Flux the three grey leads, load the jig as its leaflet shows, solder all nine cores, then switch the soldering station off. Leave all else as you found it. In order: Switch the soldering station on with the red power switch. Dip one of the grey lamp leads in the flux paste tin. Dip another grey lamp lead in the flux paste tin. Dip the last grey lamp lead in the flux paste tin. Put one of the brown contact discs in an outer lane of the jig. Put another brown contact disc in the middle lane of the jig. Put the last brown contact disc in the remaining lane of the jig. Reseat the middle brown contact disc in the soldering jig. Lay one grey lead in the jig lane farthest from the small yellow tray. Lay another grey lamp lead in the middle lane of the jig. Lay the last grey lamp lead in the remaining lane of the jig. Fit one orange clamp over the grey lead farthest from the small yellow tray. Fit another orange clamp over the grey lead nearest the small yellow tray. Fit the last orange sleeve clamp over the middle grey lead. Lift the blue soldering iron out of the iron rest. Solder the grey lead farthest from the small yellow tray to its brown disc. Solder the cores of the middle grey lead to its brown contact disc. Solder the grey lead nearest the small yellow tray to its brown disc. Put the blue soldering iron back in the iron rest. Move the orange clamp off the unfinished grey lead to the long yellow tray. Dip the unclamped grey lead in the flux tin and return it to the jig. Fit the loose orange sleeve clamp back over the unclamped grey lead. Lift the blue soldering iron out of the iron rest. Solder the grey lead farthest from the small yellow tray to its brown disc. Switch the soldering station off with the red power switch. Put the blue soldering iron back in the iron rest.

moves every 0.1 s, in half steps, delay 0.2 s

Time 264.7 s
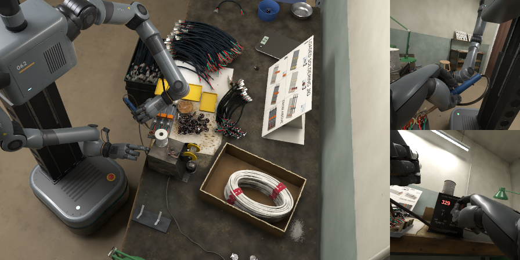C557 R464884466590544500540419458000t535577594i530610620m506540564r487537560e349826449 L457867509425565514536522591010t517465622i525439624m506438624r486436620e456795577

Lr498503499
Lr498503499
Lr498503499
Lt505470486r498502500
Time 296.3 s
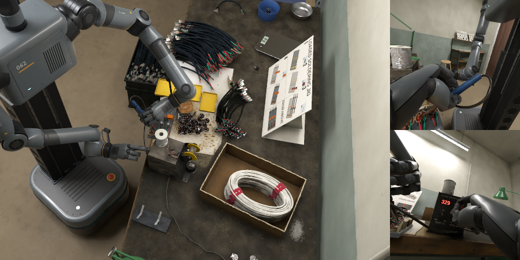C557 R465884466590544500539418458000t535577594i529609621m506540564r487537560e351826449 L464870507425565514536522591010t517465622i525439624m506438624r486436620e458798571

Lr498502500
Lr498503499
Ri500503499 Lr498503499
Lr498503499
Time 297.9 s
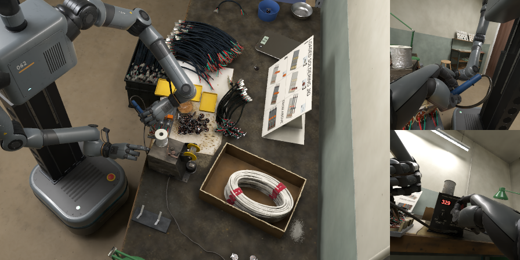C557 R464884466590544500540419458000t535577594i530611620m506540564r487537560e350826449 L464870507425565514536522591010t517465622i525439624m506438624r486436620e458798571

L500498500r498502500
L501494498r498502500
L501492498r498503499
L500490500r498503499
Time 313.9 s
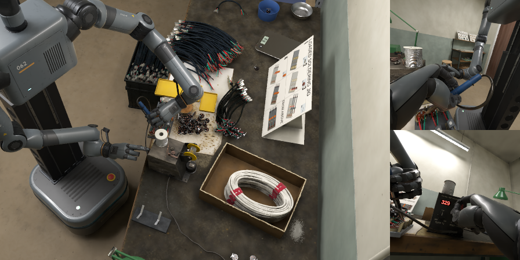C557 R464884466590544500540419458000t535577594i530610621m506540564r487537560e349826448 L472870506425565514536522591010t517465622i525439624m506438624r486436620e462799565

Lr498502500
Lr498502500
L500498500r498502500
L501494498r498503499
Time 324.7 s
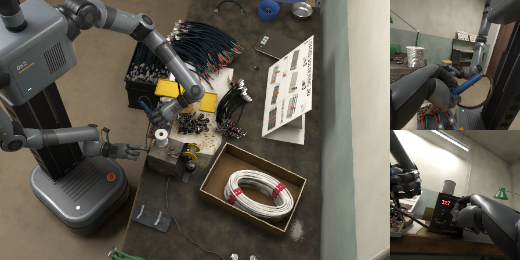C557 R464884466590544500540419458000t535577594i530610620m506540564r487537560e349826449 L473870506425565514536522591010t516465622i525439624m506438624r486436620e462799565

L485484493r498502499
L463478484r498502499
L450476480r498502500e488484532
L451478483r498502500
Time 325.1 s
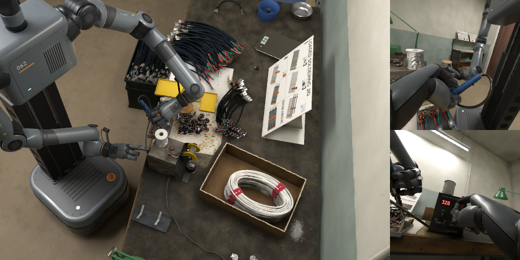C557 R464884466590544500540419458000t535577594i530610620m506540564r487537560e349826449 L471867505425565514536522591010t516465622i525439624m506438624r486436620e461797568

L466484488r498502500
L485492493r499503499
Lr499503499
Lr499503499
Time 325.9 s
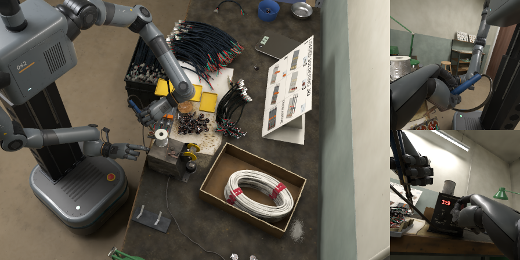C557 R464884466590544500540419458000t535577594i530610620m506540564r487537560e350826449 L462863502425565514536522591010t516465622i525439624m506438624r486436620e459795573

Lr498502500
R487498502 Lr498502500
R467496505497498503500 Lr498502500
R454490492493494510500 Lr499503499
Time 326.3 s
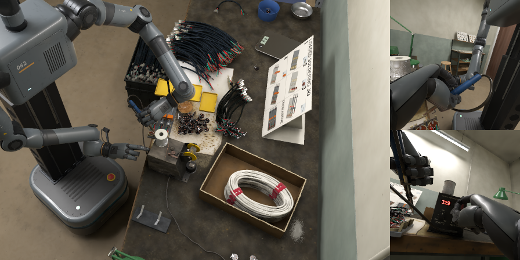C557 R463884466590544500540419458000t535577594i530610620m506540564r487537560e348826449 L462863502425565514536522591010t516465622i525439624m506438624r486436620e459795573

R453478469484490518500 Lr499503499
R454468451478486523500e400488444 Lr499503499
R456464445478484525500 Lr499503499
R456464445479482527500 L507488496500500494500r499503499
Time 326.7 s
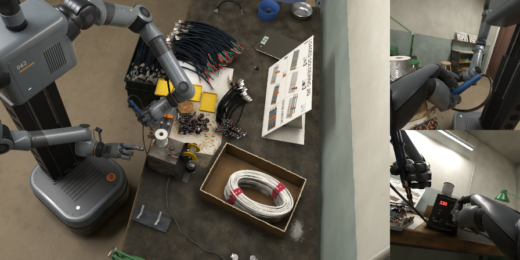C557 R454881463585553501550420467000t535577594i530610620m506540564r487537560e330825441 L462863502425565514536522591010t516465622i525439624m506438624r486436620e459795573

R456462445479484527500 L517472493498498485500r499503499
R463458449483486522500e423482596 L522460488496496478500r498503499
R469460451487490517500e462484681 L522458488497496476500r498502499
R468472448488496517500e500480680 L522458488498498479500r498502499
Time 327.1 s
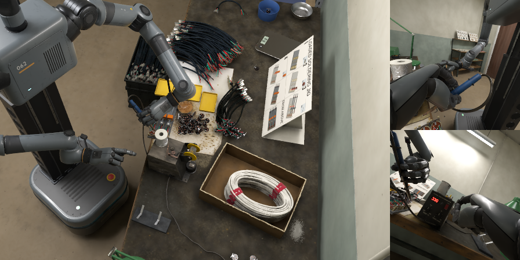C557 R444874451572569501568428486000t535577594i530610621m506540564r487537560e311821448 L465859501430570513537521591010t516465622i525439624m506438624r486436620e460791576

R467476438490500520500e513480615 L527456485497496476500r498502500
R468472419495504522500e513490554 L533446474497496470500r498502500
R470464405500512521500e512498522 L533438462498496466500r498502500
R472462399502518520500e511504504 L530436449497494463500r499503499
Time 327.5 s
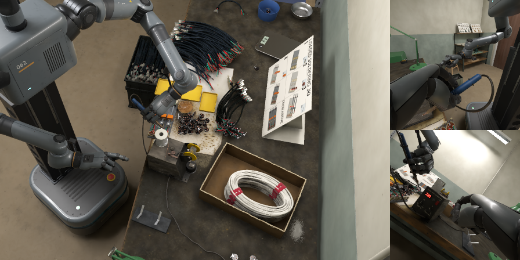C557 R438868441564577497576436493000t535577594i530610621m506540564r487537560e311818472 L469851498441580509538517591010t516465622i525439624m506438624r486436620e461786579

R475460398503520518500e512508487 L524444434496494465500r499503499
R477460399504520516500e509512469 L517456417497496470500r499503499
R478460399504520516500e506514454 L507470402495498475500r498502499
R479462397504520516500e500516437 L499484393498498480500r498502500
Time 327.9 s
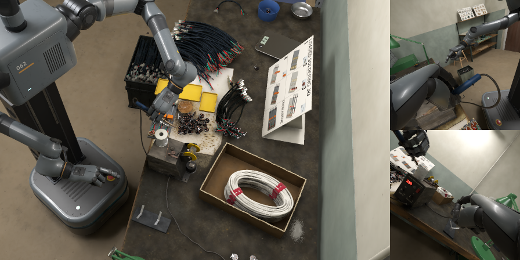C557 R430860417550586492584449482000t535577594i530610621m506540564r487537560e314819471 L477838485466594505538508592010t517465622i525439624m506438624r486436620e465778578

R477462397504520516500e497514422 L492492391498498485500r498502500
R477462399505520516500e506512426 L489496392498498485500r498502500
R477460399504520516500e523510438 L489496392498498485500r499503499
R478460399504518516500e532510443 L489496392498498487500r499503499
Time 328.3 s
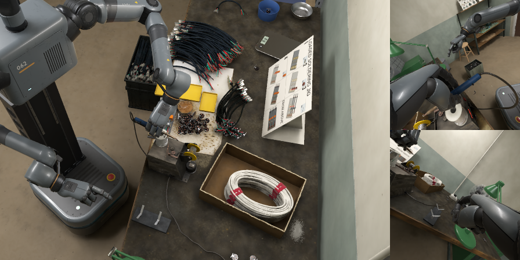C557 R425852395538592489586460468000t535577594i530610621m506540564r487537560e314822456 L477835462479598503537505593010t517465622i525439624m506438624r486436620e472785564

R478464408504518516500 L489496392498498487500r499503499
R483472426502514513500 L491498393498498487500r499502499
R488482450501510509500 L491504393496498486500r499502500
R494490477 L490514397493498488500r498502500
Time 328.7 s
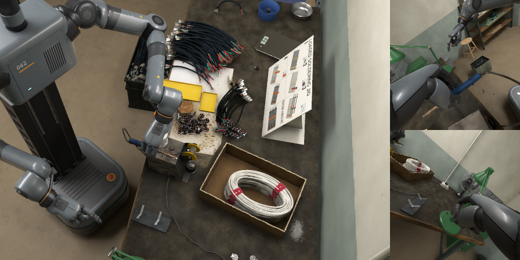C557 R419844374526596487585471455000t535577594i530610621m506540564r487537560e320823444 L475834439489599502536503593010t517465623i525439624m506438624r486437620e476790545

L492530401488498492500r498502500
L496548409482500497500r499503499
L499564420479500500500r499503499
L500578431476500503500r499503499
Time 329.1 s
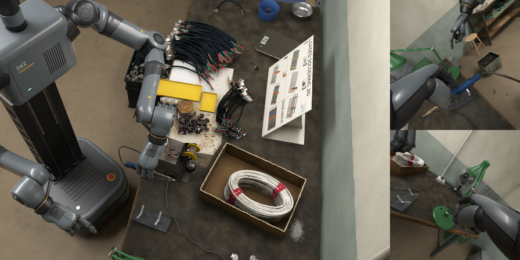C557 R418842370523597487584474453000t535577594i530610621m506540564r487537560e321824442 L474838417496600495535507593010t517465622i525439624m506438624r486437620e474795528

L502590440473500506500r499503499
L502598453475500507500r499502499
L502594467479500506500r499502499
L501578484488500505500r499502500
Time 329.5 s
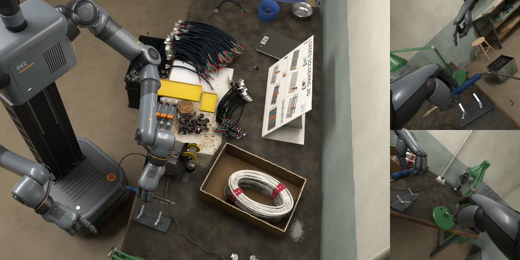C557 R418842370523597487584474453000t535577594i530610621m506540564r487537560e321824442 L474852403493598480535522591010t517465623i525439624m506438624r486437620e469800520

L499554496r498502500
L498526499r499502500
Lr499503499
Lr499503499
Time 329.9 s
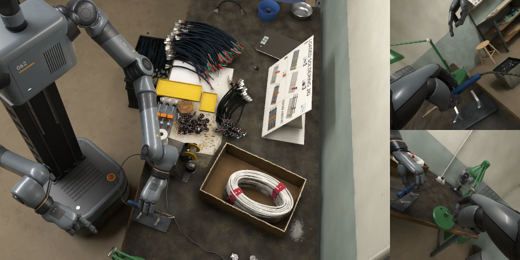C557 R418842370523597487584474453000t535577594i530610621m506540564r487537560e321824442 L474869398490595470534531589010t517465622i525439624m506438624r486437620e462805513

Lr499503499
Lr499502499
Lr499502499
Lr499502499
Lr498502500
L502506501r498502500
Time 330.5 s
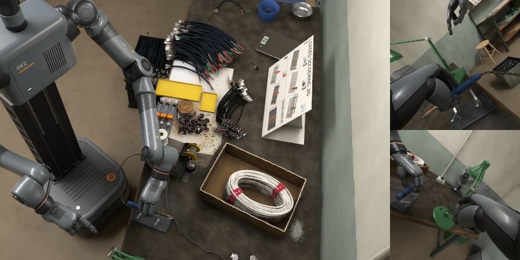C557 R418842370523597487584474453000t535577594i530610621m506540564r487537560e321824442 L474869398490595470534531589010t517465623i525439624m506438624r486437620e462805513

L502520501498500499500r498502500
L500532500r499503499
L499536502499498502500r499503499
L500528500r499503499
L499514502r499502499
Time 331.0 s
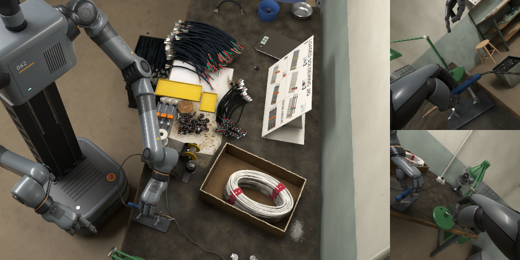C557 R418842370523597487584474453000t535577594i530610621m506540564r487537560e321824442 L474873398490595470534532589010t517465622i525439624m506438624r486437620e460806511

L500502500r499502500
Lr499502500
Lr499502500
L500502500r499503499
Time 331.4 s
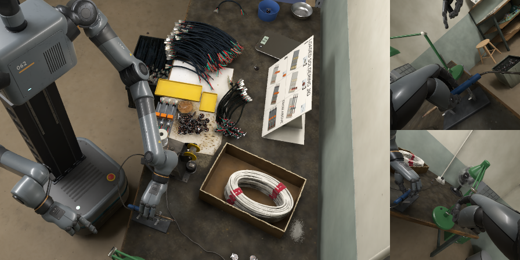C557 R418842370523597487584474453000t535577594i530610621m506540564r487537560e321824442 L474877398489595470532532589010t517465622i525439624m506438624r486437620e459806509

L500506500r499503499
L499508502r499503499
L500508500r499502499
L500508500r499502499
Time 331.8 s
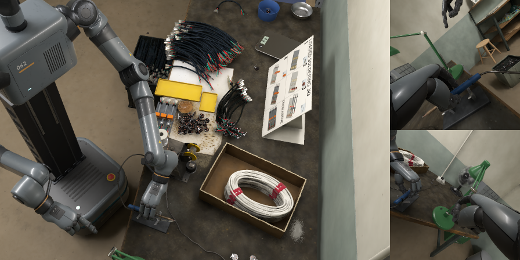C557 R418842370523597487584474453000t535577594i530610621m506540564r487537560e321824442 L474878398489595470532532589010t517465623i525439624m506438624r486437620e458806509

L500506500r499502499
L500506500r499502500
L500506500r499502500
L500506500r499502500
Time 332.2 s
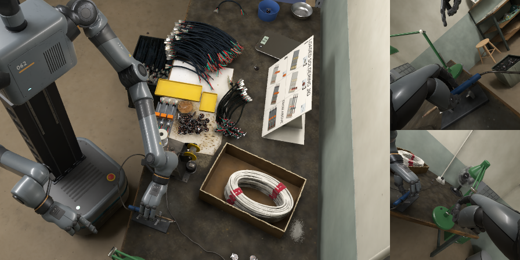C557 R418842370523597487584474453000t535577594i530610621m506540564r487537560e321824442 L474879398489595470532532589010t517465623i525439624m506438624r486437620e458806508

L499504502r499503499
L499504502r499503499
L500504500r499503499
L500504500r499502499
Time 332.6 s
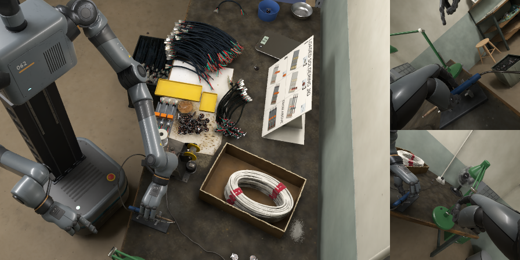C557 R418842370523597487584474453000t535577594i530610621m506540564r487537560e321824442 L474881398489595470532532589010t517465623i525439624m506438624r486437620e457806507

Lr499502499
L500502500r499502499
Lr499502500
Lr498502500
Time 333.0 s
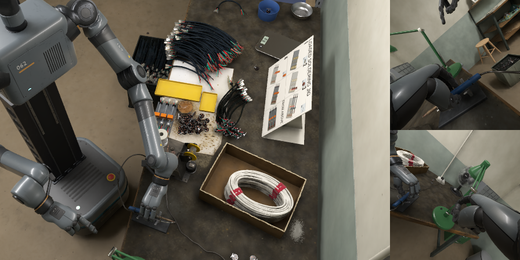C557 R418842370523597487584474453000t535577594i530610621m506540564r487537560e321824442 L474882398489595470532532589010t517465623i525439624m506438624r486437620e457806506

Lr499502500
Lr499503499
L499500502r499503499
Lr499503499
L499502502r499502499
L500504500r499502499
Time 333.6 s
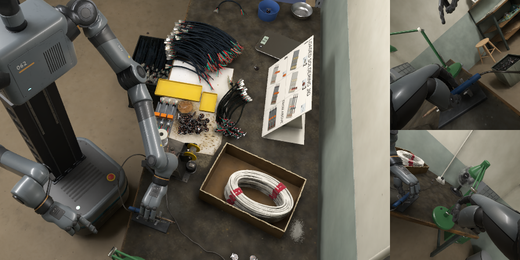C557 R418842370523597487584474453000t535577594i530610621m506540564r487537560e321824442 L474882398489595470532532589010t517465623i525439624m506438624r486437620e457806506

Lr499502500
L500502500r499502500
L500504500r499502499
L500500500r499503499
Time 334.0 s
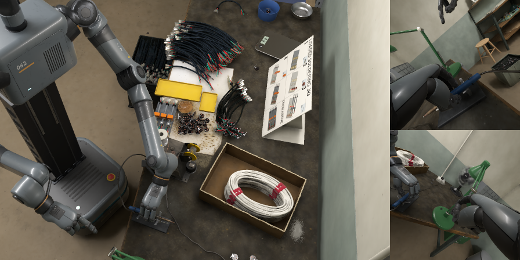C557 R418842370523597487584474453000t535577594i530610621m506540564r487537560e321824442 L474882398489595470532532589010t517465623i525439624m506438624r486437620e456806505

Lr499503499
Lr499502500
Lr499502500
Lr499502499
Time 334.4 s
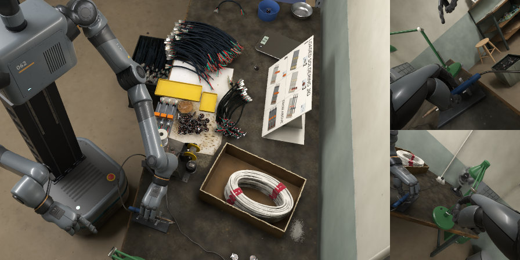C557 R418842370523597487584474453000t535577594i530610621m506540564r487537560e321824442 L474883398489595470532532589010t517465622i525439624m506438624r486437620e456806505

Lr499503499
Lt503474489i499517493m500510496r499502499
Lt501489496i500507497m500504498r499501500
Lt500501500i500499500m500499500r500499500
Lt500501500i500499500m500499500
Lt500501500i500499500m500498500r500498500
Lt500501500i500498500m500498500r500497500
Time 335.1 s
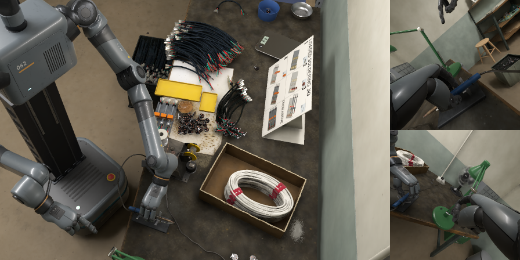C557 R418842370523597487584474453000t535577594i530610621m506540564r487537560e321824442 L474883398489595470532532589013t517467623i525437624m506437624r486436620e456806505

Lt500505500i500496500m500496500r500495500
Lt500513500i501489500m500490500r499490501
Lt500513500i501486500m500490500r499491501
Li501491500m500494500
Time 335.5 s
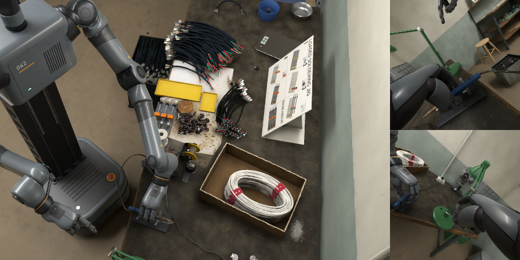C557 R418842370523597487584474453000t535577594i530610621m506540564r487537560e321824442 L474883399489595470532532589024t517473623i525432624m506432624r485430620e456806505

Li500499500r500499500
Lt500501500
Lt500500501
hold
hold
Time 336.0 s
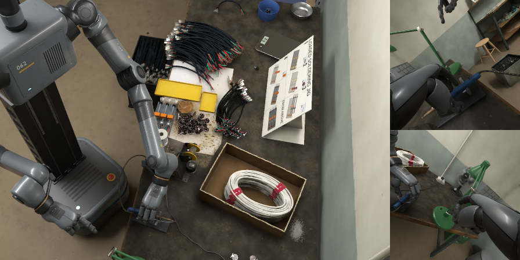C557 R418842370523597487584474453000t535577594i530610621m506540564r487537560e321824442 L474883399489595470532532589040t517482623i526425624m506426624r485425621e456806505

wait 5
L503482505
L503462509
L502442507
L500430500
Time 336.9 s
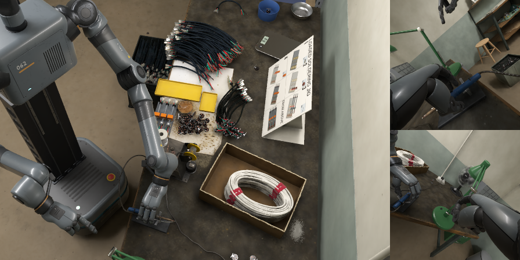C557 R418842370523597487584474453000t535577594i530610621m506540564r487537560e321824442 L475880399490595470532532589039t517481624i526425624m506426624r485425621e458807509

L497432495
L496446493
L497468495
hold
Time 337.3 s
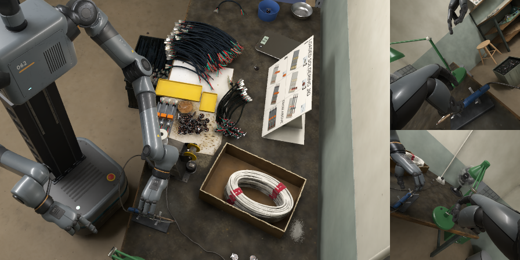C557 R418842370523597487584474453000t535577594i530610621m506540564r487537560e321824442 L475868399490595470533532589039t517481624i526425624m506426624r485425621e462806514

hold
hold
hold
Lt500501500i500499501
Lt500508501i501491502m500508497r500505498
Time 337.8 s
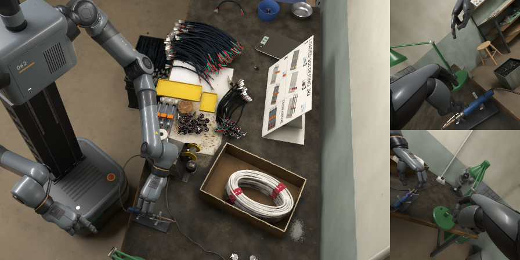C557 R418842370523597487584474453000t535577594i530610621m506540564r487537560e321824442 L474864399489595470533532589039t517481624i526425624m506426624r485425621e463805515

Lt500519501i502481502m500522481r502521487
Lt500526499i502478500m500529462r502532468
Lt500523497i502480497m500520457r501527453
Lt500514497i501488497m500507473r500512461
Lm500501489r500503483
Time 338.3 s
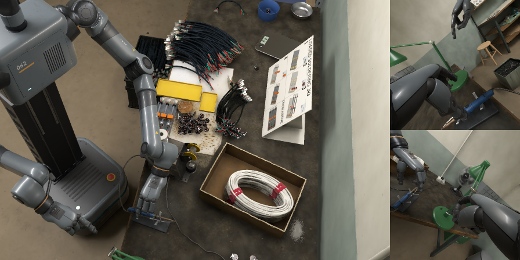C557 R418842370523597487584474453000t535577594i530610621m506540564r487537560e321824442 L474864399489595470533532589058t517503624i528403626m506453595r487454597e463805515

Lm500500496r500500494
hold
L501494504501500498500t500491501i499508501m500500499
L503476518507500496500t501486501i499513501r500500499
